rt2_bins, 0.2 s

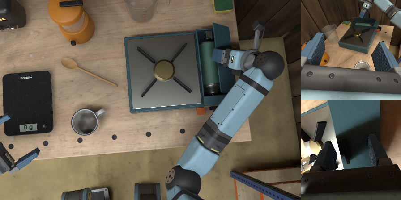R 655 -453 137, 42 40 -81, 0 -90 -44, 63. L 451 102 358, 46 -88 -7, -83 -41 -37, 94. Camera 430 -190 1030, 12 -2 -99, -9 -100 1

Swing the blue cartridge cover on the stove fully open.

0 128 112 128 103 129 128 83 128 128 128 128 128 128 0
